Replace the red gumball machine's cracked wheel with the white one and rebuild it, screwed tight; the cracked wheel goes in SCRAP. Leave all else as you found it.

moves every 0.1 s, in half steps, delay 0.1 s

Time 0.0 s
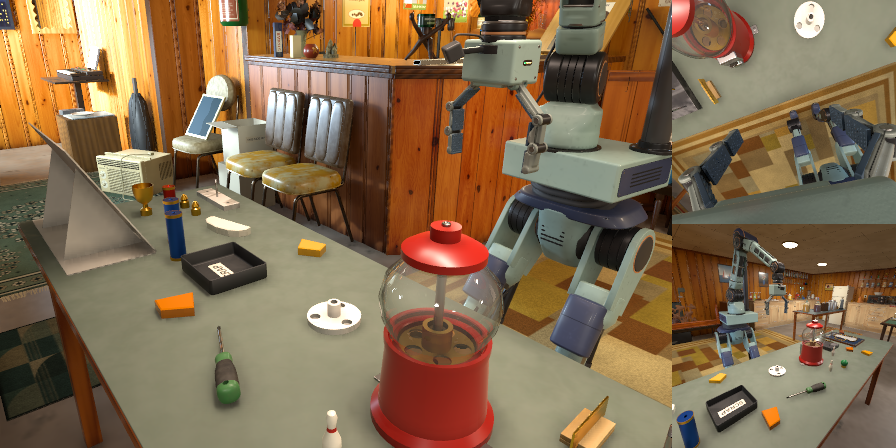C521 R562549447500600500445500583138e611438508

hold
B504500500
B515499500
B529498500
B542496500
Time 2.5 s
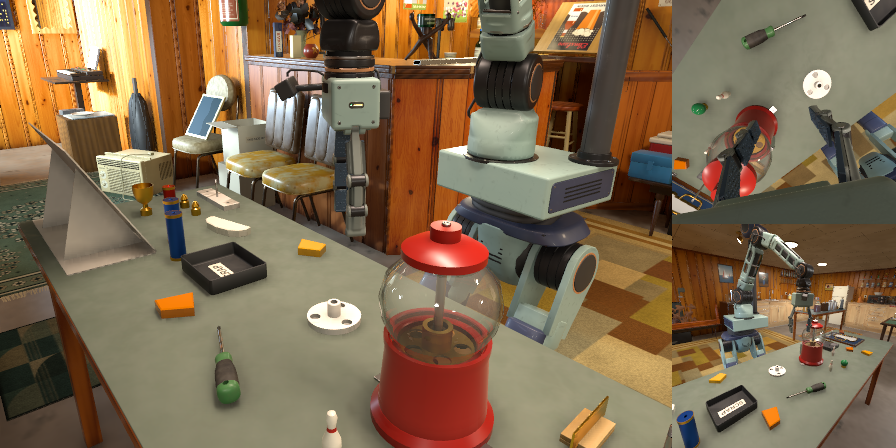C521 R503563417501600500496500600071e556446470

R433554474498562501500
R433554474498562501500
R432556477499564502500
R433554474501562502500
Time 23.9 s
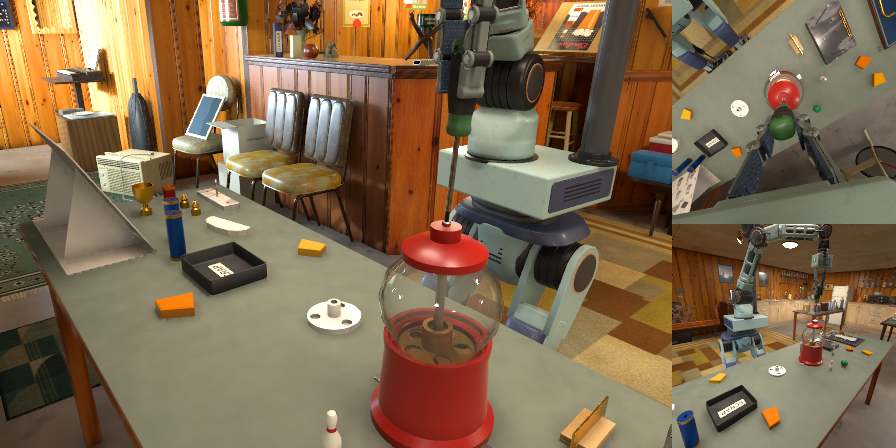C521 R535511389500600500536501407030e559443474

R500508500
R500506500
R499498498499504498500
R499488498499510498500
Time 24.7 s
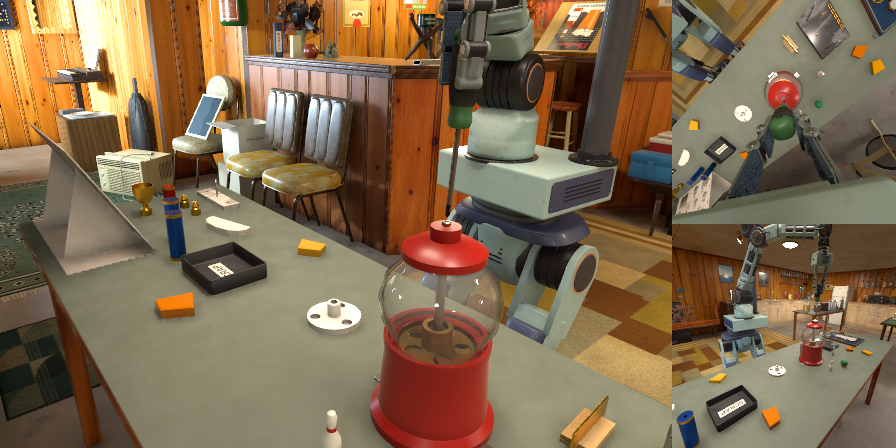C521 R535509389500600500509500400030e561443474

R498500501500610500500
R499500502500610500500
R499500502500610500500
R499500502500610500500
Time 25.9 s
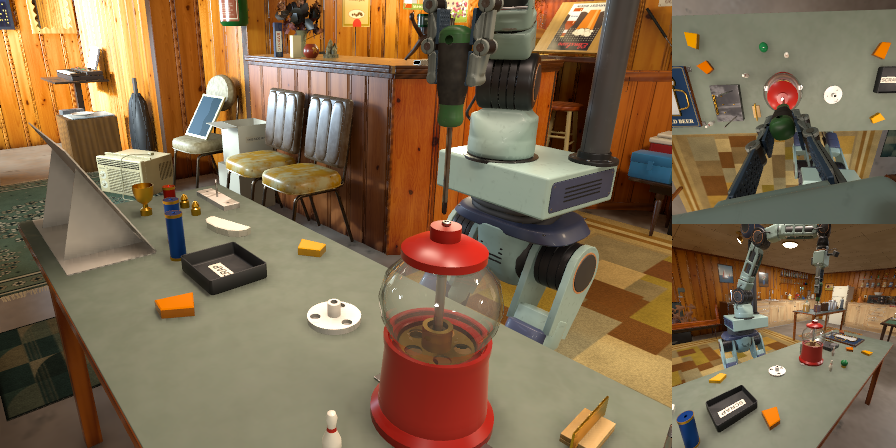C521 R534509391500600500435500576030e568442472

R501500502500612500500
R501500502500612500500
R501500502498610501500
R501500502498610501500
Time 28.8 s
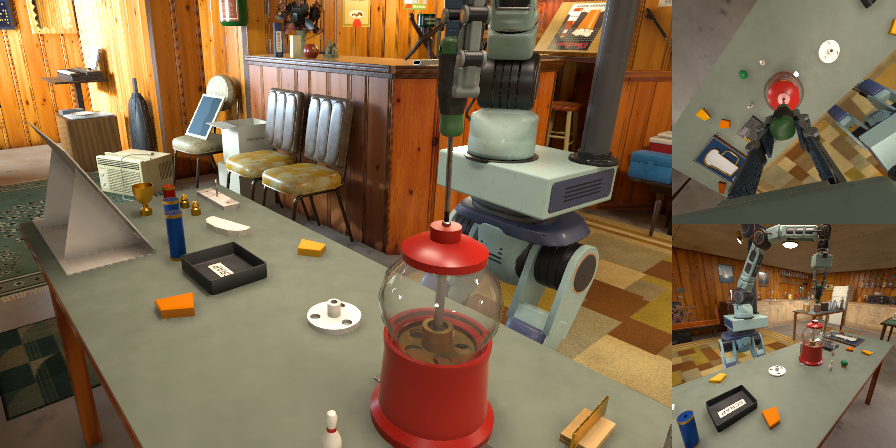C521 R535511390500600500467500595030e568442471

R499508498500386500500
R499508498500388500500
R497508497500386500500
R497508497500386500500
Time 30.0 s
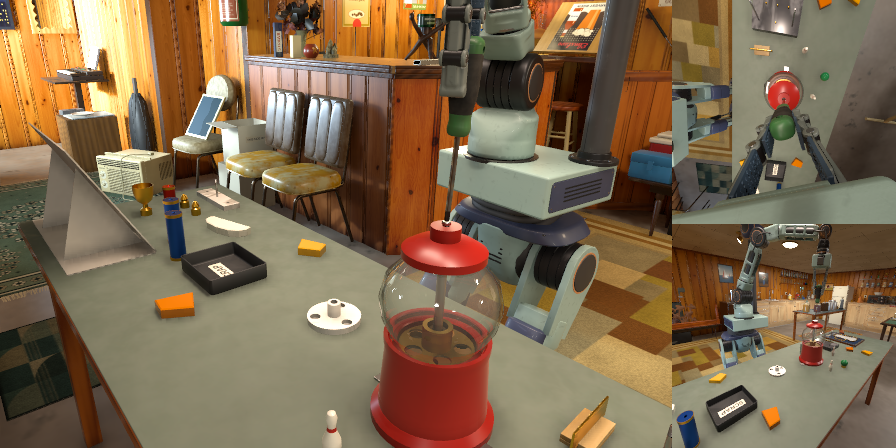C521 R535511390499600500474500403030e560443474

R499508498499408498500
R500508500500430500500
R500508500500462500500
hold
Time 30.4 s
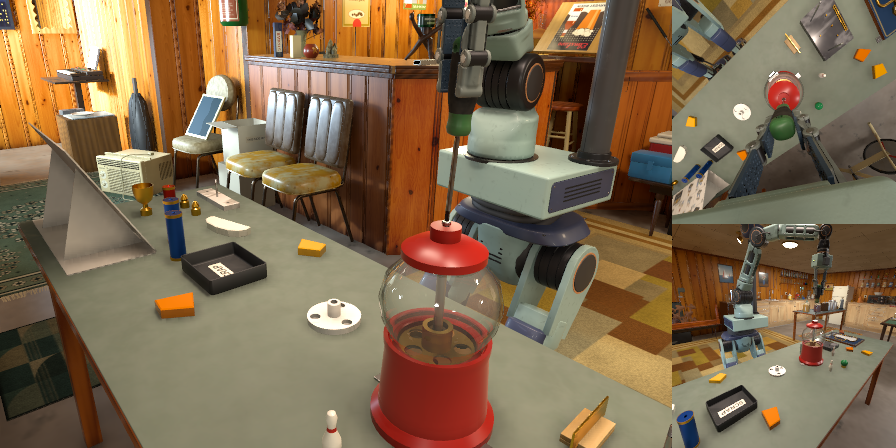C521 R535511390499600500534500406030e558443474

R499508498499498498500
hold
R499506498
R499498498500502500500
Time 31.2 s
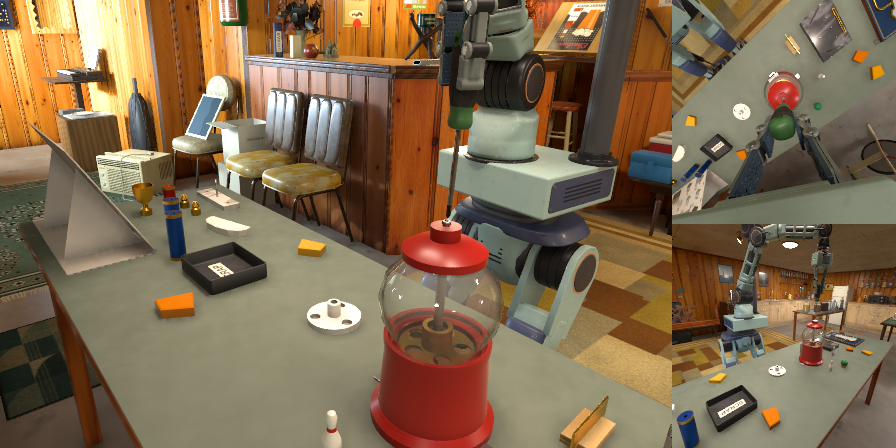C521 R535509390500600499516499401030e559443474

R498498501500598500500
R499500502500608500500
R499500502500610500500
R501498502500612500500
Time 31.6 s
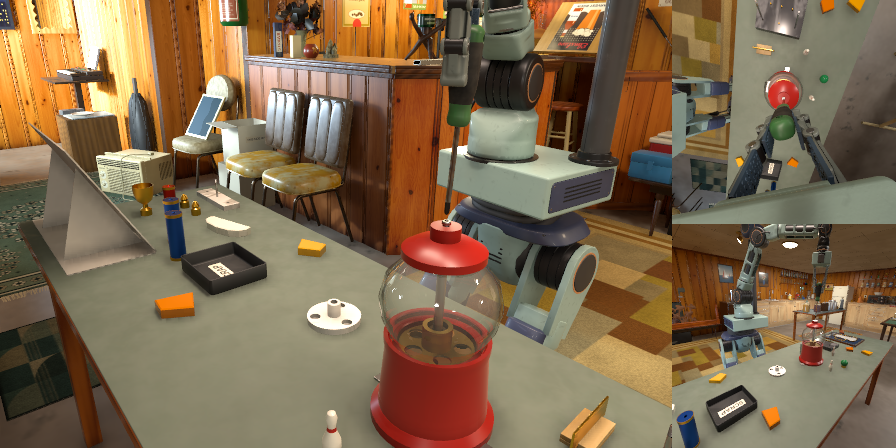C521 R534508390500600500441500419030e562442474

R499498502500612500500
R499500502500610500500
R499500502500610500500
R499500502500612500500
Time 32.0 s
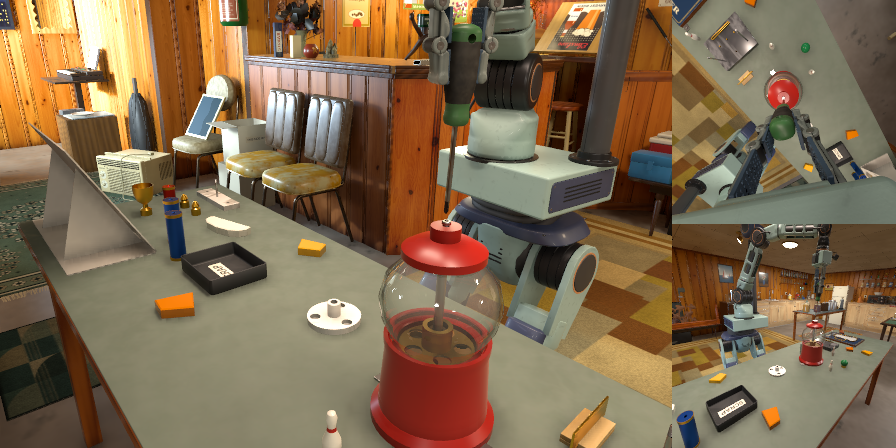C521 R534508390500600500400500490030e564442473

R501500502498612501500
R501500502498612501500
R499498502500612500500
R499498502499612498500
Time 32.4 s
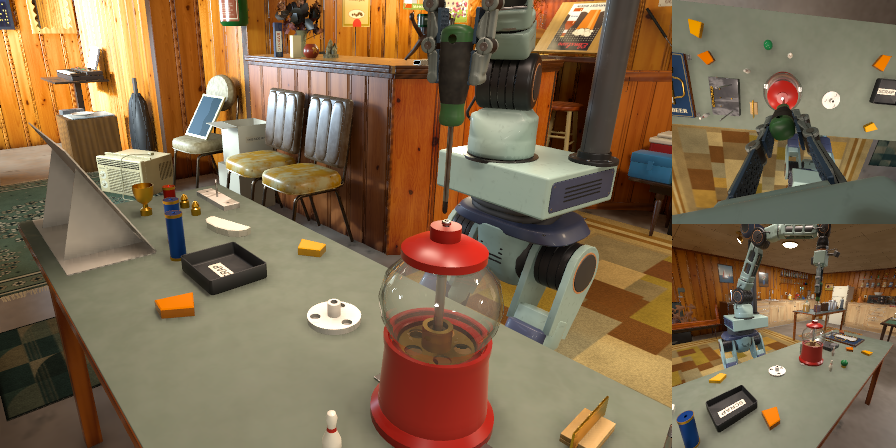C521 R534508391500600500427500569030e567442472

R501500502500610500500
R501500502500612500500
R501500502498614501500
R499500502498612501500
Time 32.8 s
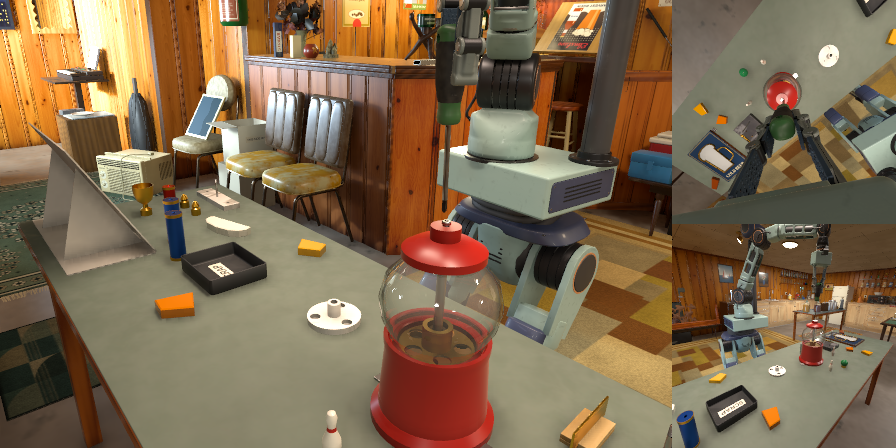C521 R534509391500600500503500600030e569441472

R501498502500612500500
R501500502500612500500
R501500502500606500500
R501498502500590500500
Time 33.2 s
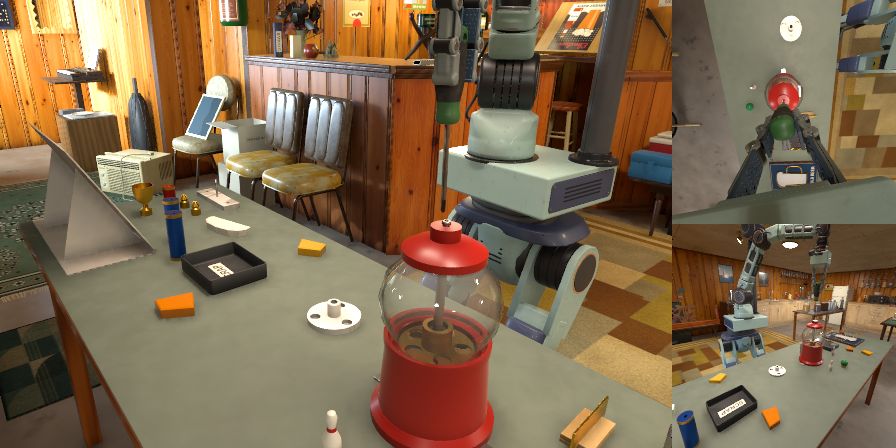C521 R534508392500600500576500565030e571441471

R500500500500570500500
R500500500500538500500
hold
hold
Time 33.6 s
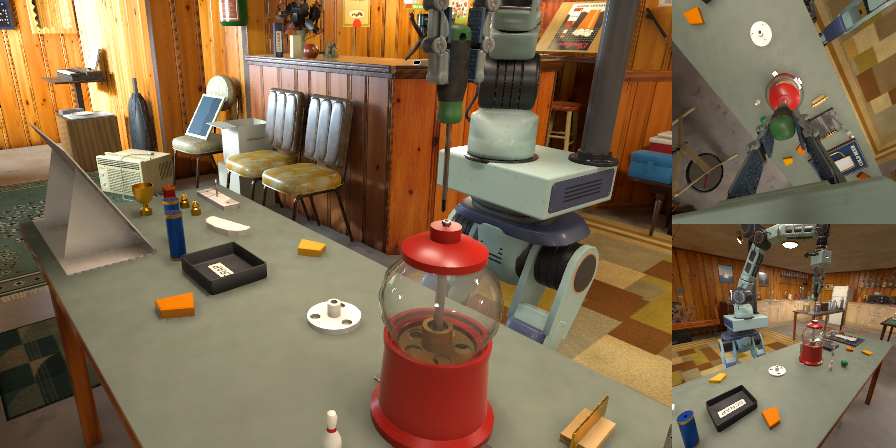C521 R534508392500600500593500537030e572441471

hold
R502502491
R504506484
R505508488
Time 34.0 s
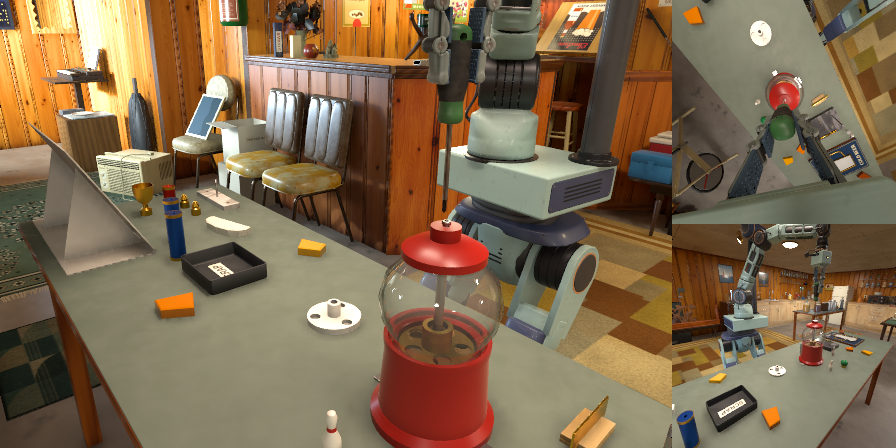C521 R534509390500600500593500537030e572442470

R503510495
R500512500
R500514500500496500500
R500508500500474500500
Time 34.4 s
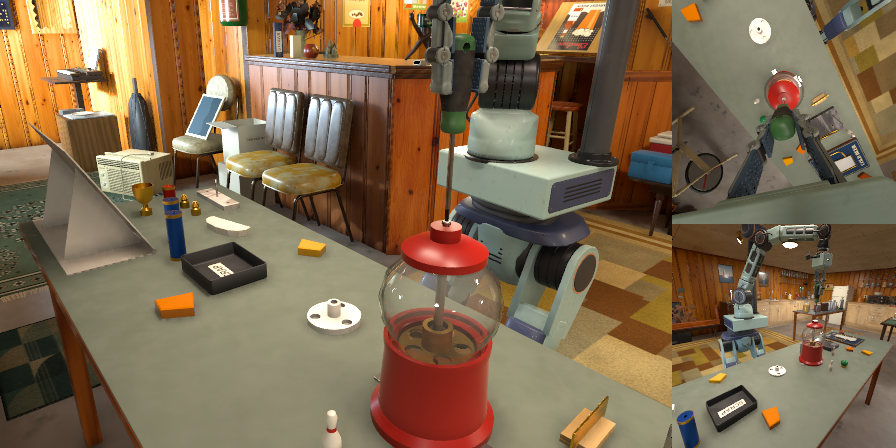C521 R535511390500600500593500538030e572442469

R500506500500448500500
R498506501500418500500
R498506501500398500500
R498506501500390500500
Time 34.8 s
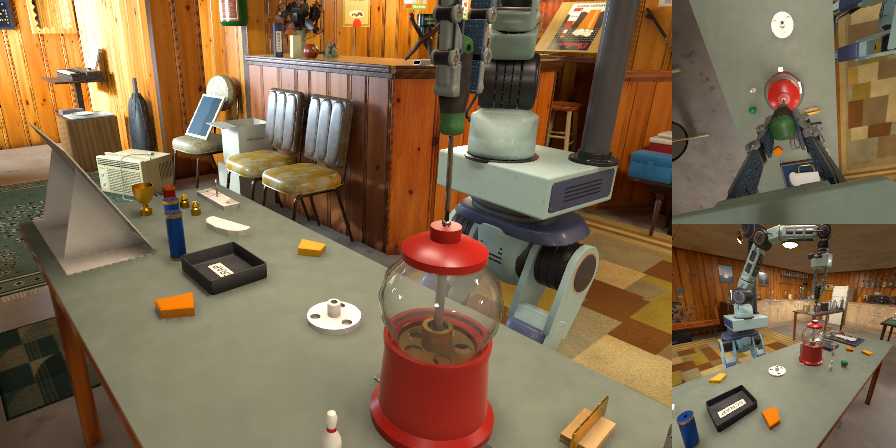C521 R535511390500600500558500581030e570442470

R498506499500386500500
R498506499500386500500
R498506499500388500500
R499506498500388500500
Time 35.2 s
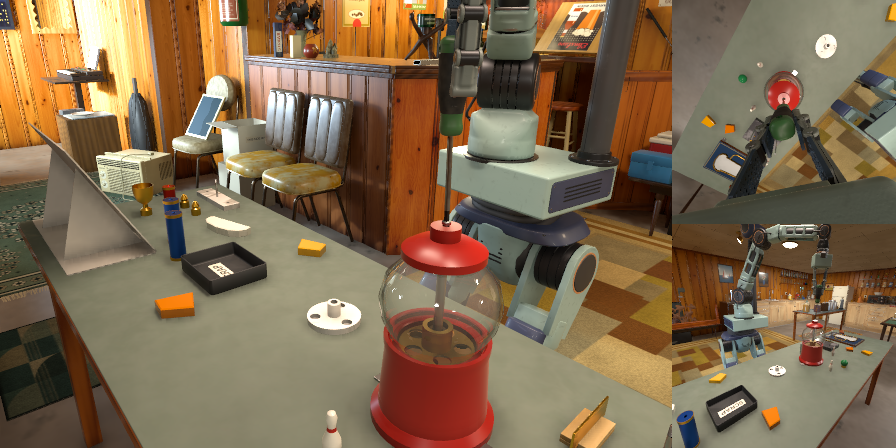C521 R535511390500600500477500597030e568442471

R499506498500388500500e497500503
R499506498500386500500
R499508498500388500500
R498508499500386500500
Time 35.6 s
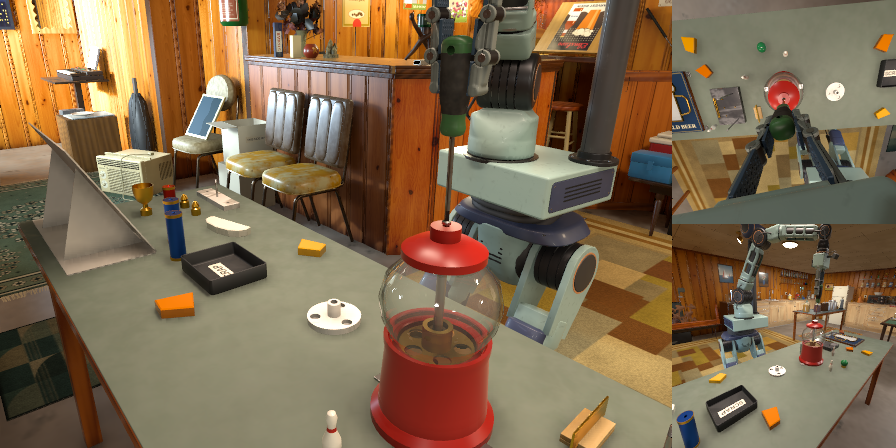C521 R535511390500600500412500547030e566442472

R498508499500388500500
R499508496500388500500
R499508496500388500500
R499508498500386500500
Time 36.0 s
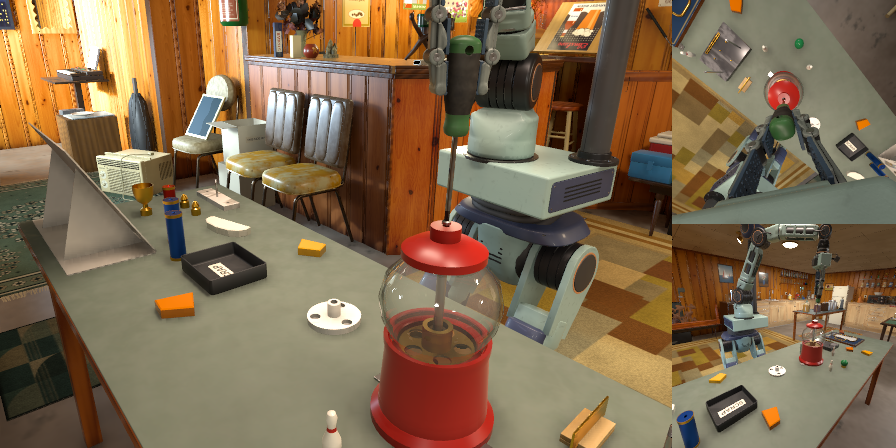C521 R535511390500600501406500466030e564443472

R499508498498386499500
R499508498499386498500
R499508498500386500500
R501508498500386500500
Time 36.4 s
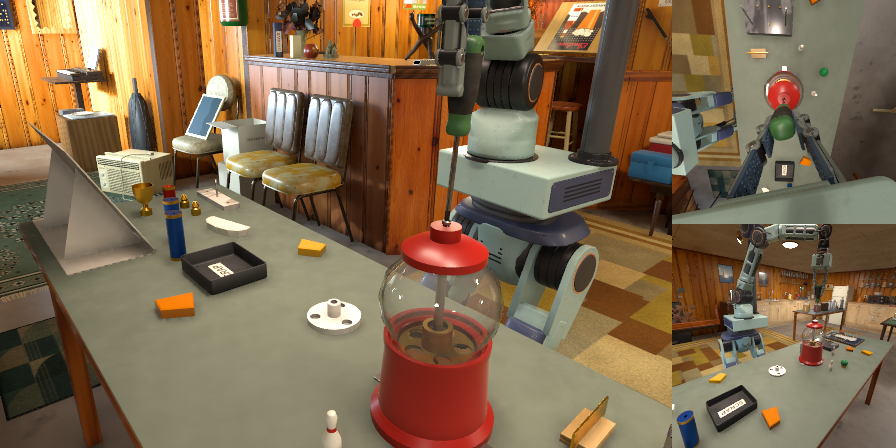C521 R535511390500600500464500407030e561443473

R499508498499392498500
R499508498499410498500
R500508500499430498500
R500508500500460500500
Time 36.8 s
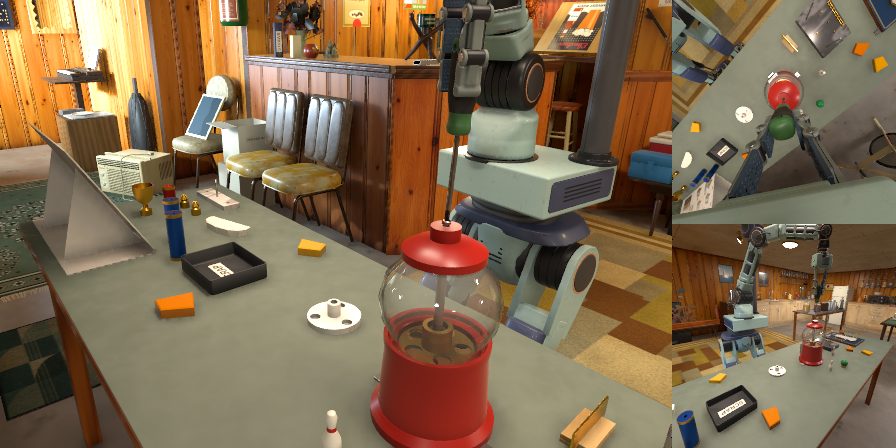C521 R535511390500600500531500405030e559443474

R499508498500486500500
R499508498
hold
R500506500
R500498500500502500500
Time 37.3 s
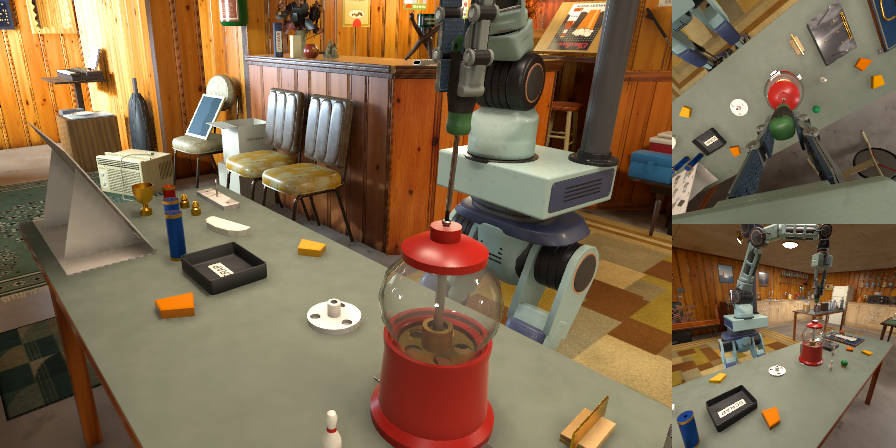C521 R535511390500600500536500407030e558443474

R500490500499510498500
R500484500500528500500
R500486500498548501500
R500492500500576500500
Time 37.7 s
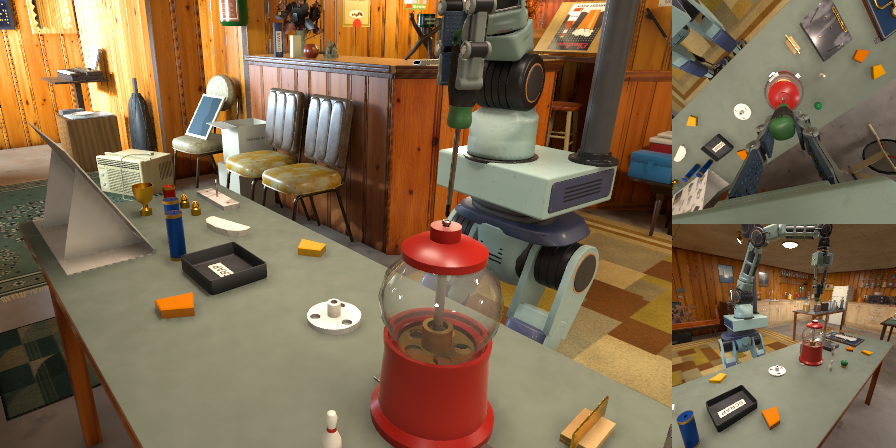C521 R535508389500600500516500401030e559443474

R499498502500600500500
R499500502500608500500
R499500502500610500500
R499498502500612500500
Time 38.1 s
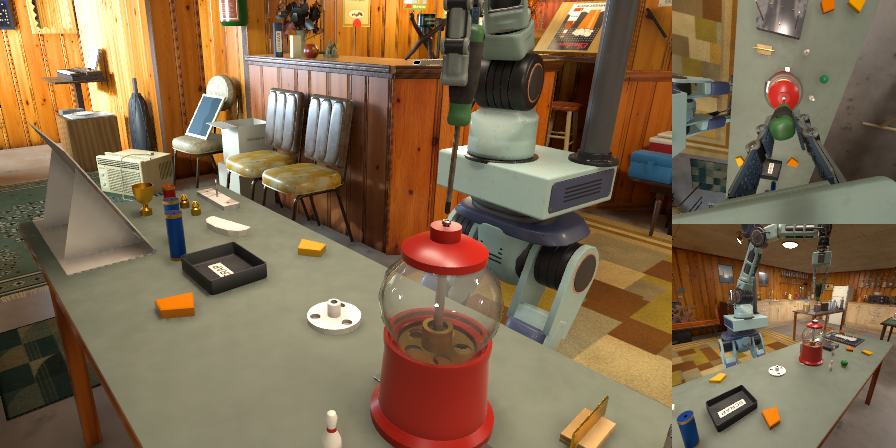C521 R534508390500600500441500420030e562442473

R499500502500610500500
R499500502500610500500
R499500502500612500500
R501498502500612500500
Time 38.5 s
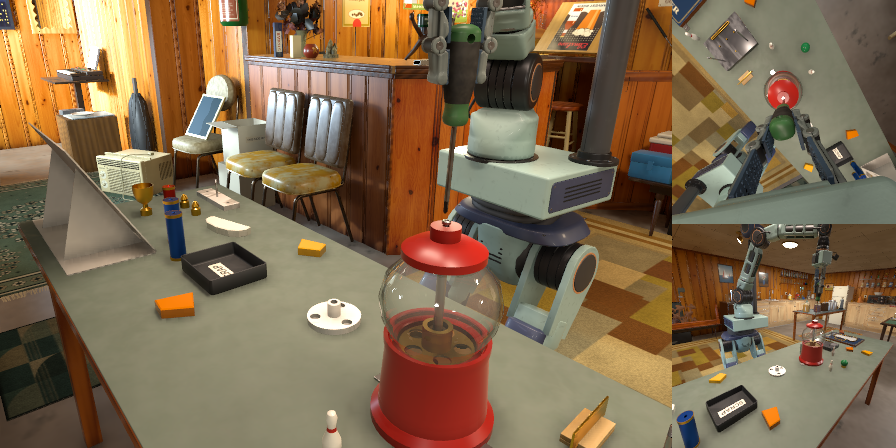C521 R534508390500600500400500491030e564442473

R501500502500610500500
R499500502498610501500
R499500502498610501500
R501498502500612500500
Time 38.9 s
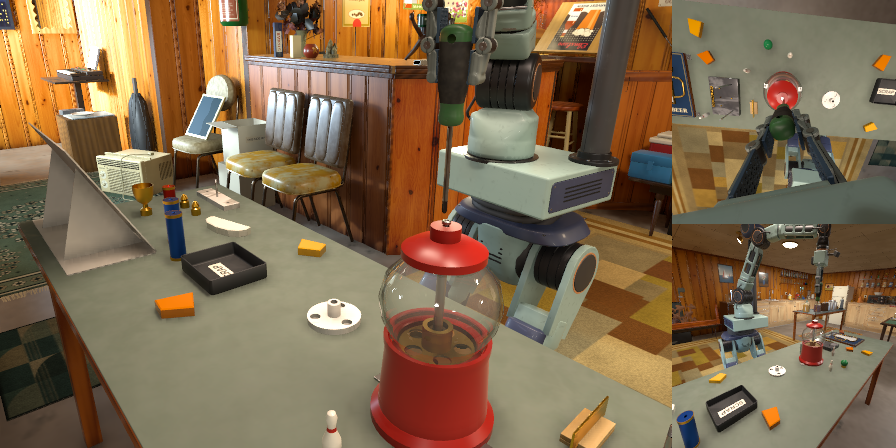C521 R534508391500600500427500568030e567442473

R501498502500612500500
R501500502500614500500
R501500502498612501500
R501500502498612501500
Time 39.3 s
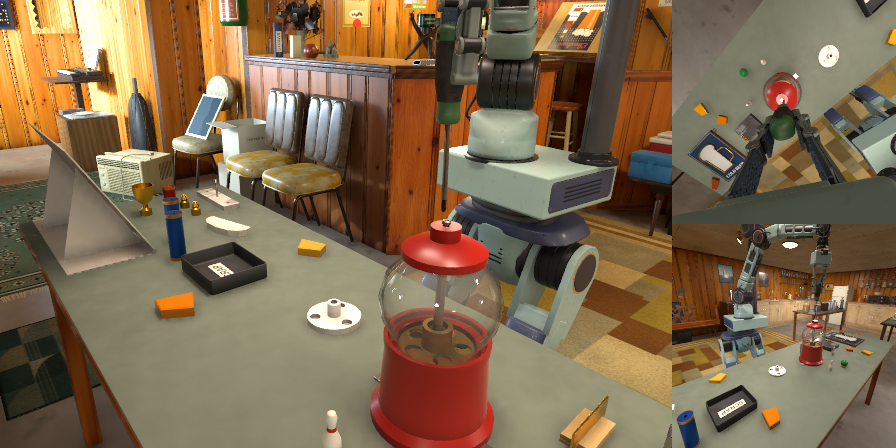C521 R534508391500600500504500600030e569441472

R501498502500610500500
R501498502499612498500
R500500500500608500500
R501500502500590500500
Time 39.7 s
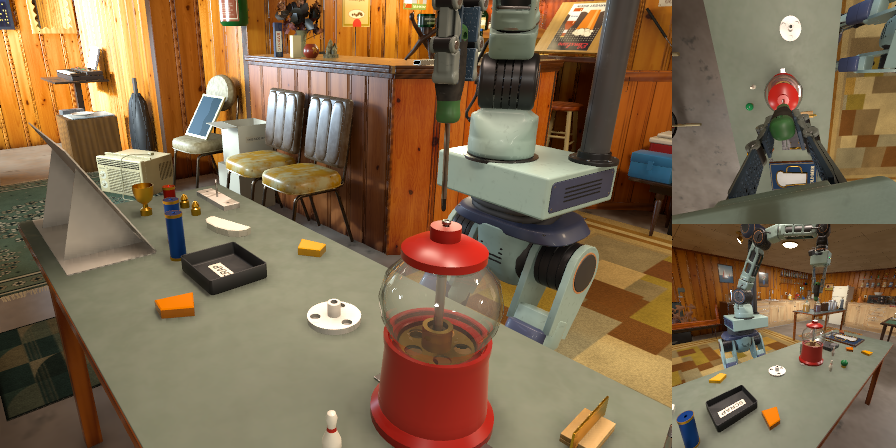C521 R534508392500600500576500564030e571441471

R500500500500568500500
R498500501500536500500
R500500500500512500500
hold
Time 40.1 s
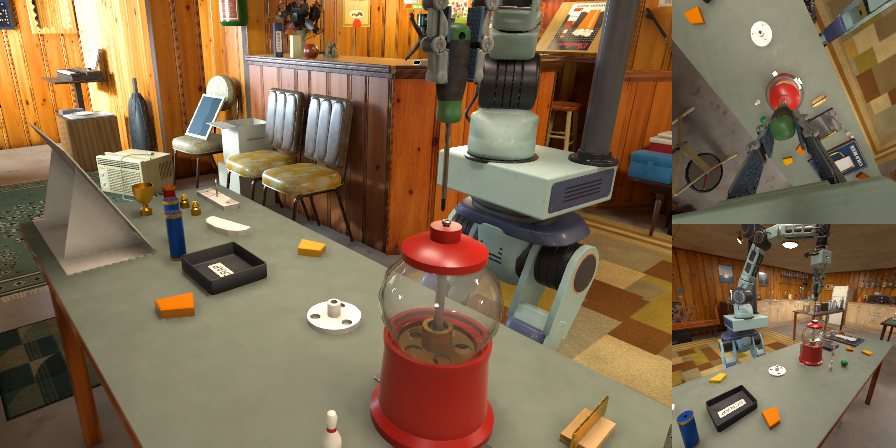C521 R534508392500600500593500537030e572441471

hold
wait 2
R502502493
R507504486
R505508488
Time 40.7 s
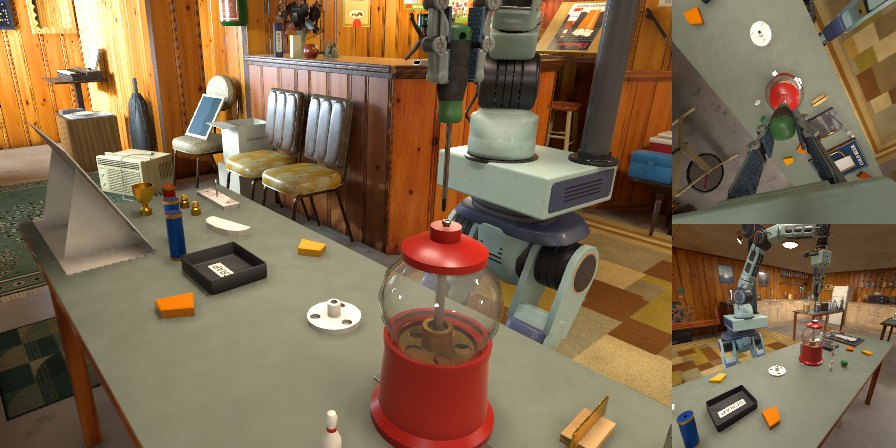C521 R534509391500600500593500537030e572442470

R501510496
R498512501
R501512502500496500500
R500510500500474500500
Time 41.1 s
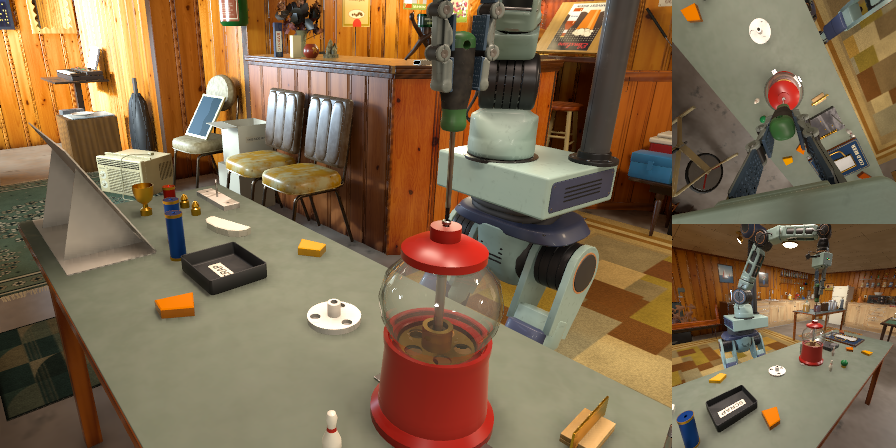C521 R535511390500600500593500537030e572442470

R500506500500448500500
R498506501500418500500
R498506501500396500500
R498506501500390500500
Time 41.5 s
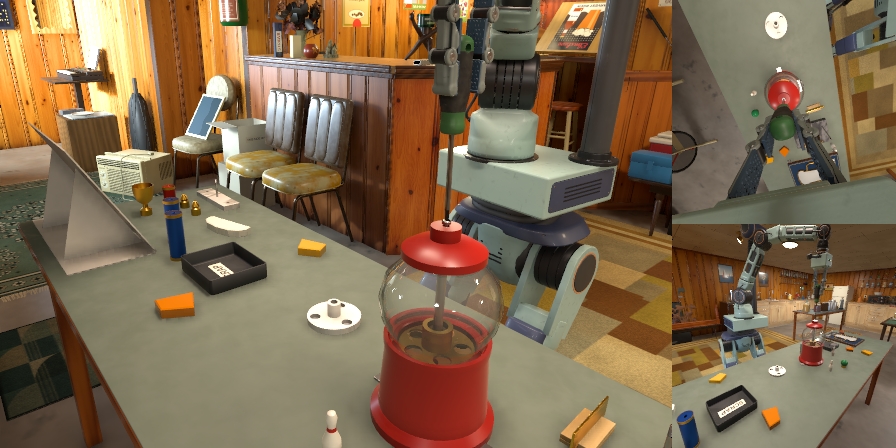C521 R535511390500600499566500575030e570442471

R498506499502388499500
R499508498501388502500
R498508499501386502500
R498508499500388500500
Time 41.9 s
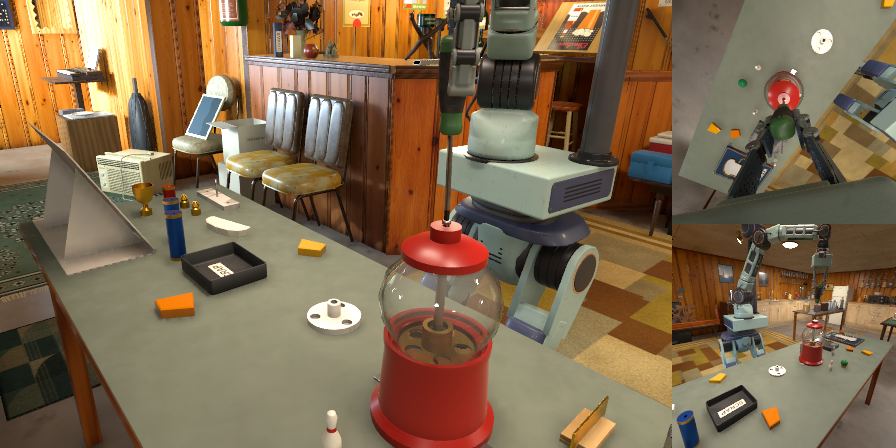C521 R535511390500600500488500599030e568442471

R498508499500386500500
R498508499500386500500
R498508499501386502500
R497508497500386500500
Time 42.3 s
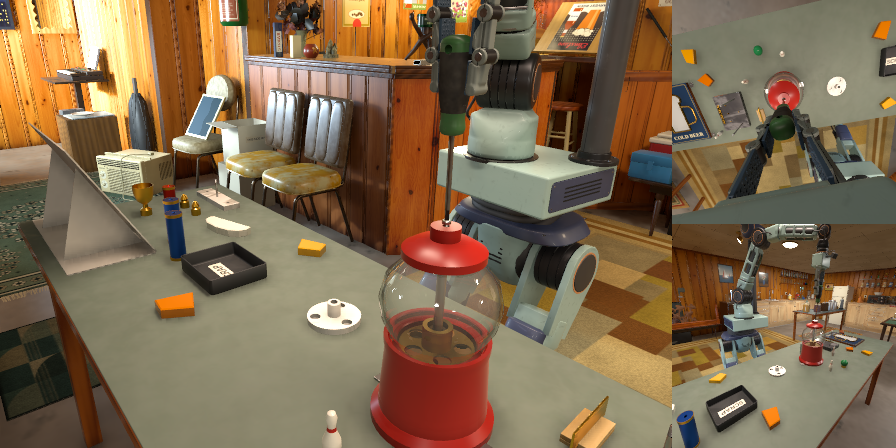C521 R535511390500600500417500556030e566442472

R497508497500390500500
R499508496500388500500
R499508498500388500500
R499508498500386500500
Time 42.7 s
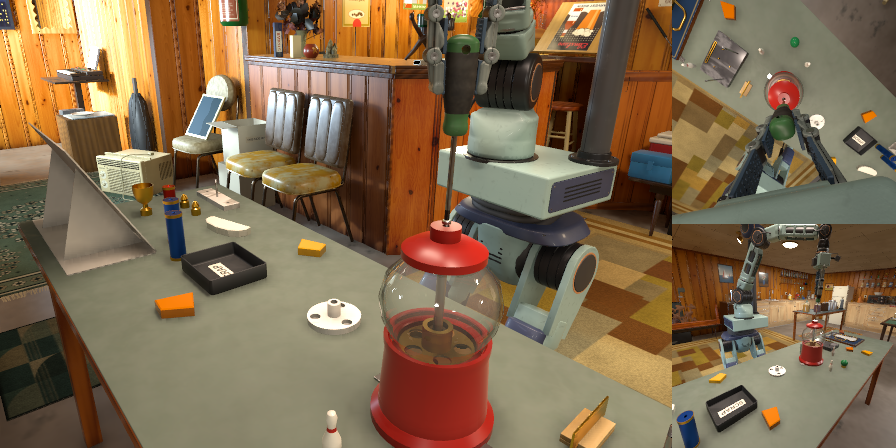C521 R534511390500600500403500476030e563443473

R499508498500386500500
R499508498500386500500
R499508498500388500500
R499508498500388500500
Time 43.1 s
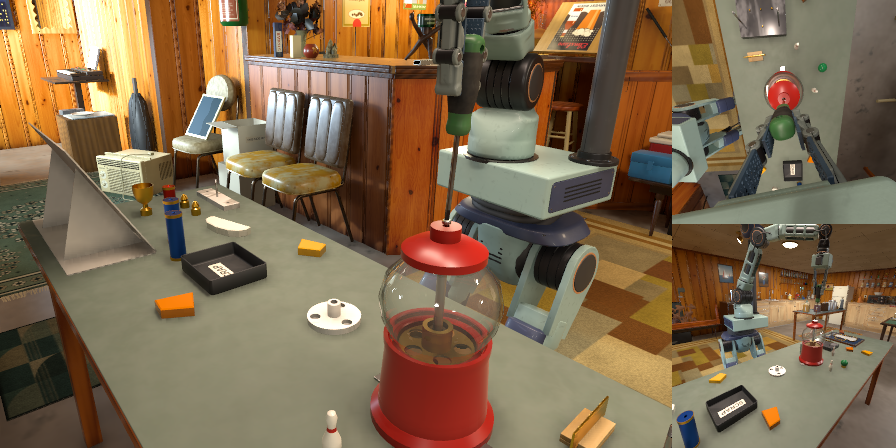C521 R535511390500600500454500411030e560443473

R499508498500388500500
R499508498499408498500
R499508498499430498500
R499508498500462500500
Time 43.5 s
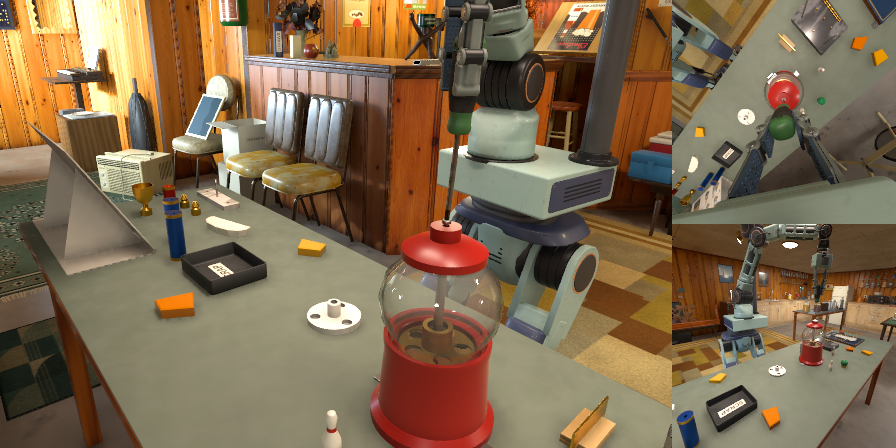C521 R535511390500600500526500403030e558444474

R500508500500486500500
hold
hold
R499498498500504500500
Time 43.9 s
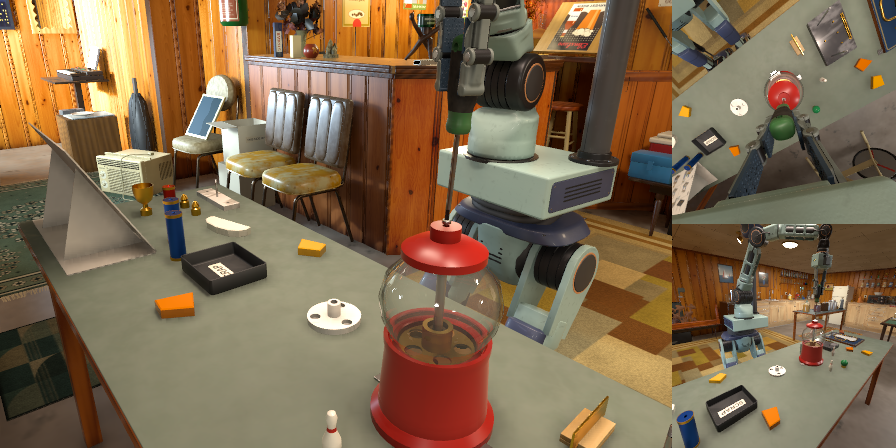C521 R535511390500600500537500407030e558443475

R499488498500510500500
R500484500500528500500
R501486502498548501500
R501492502498576501500
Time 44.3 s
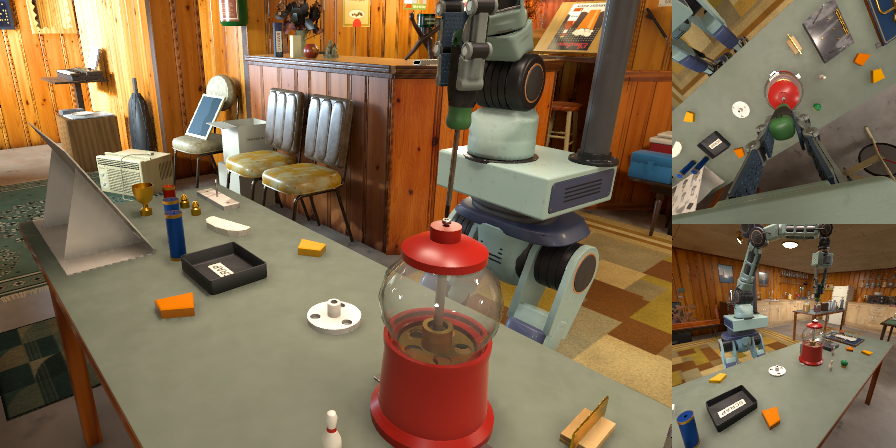C521 R535509389500600500522500402030e559443474

R499498502500600500500
R498500501500608500500
R498500501500610500500
R499498502500612500500
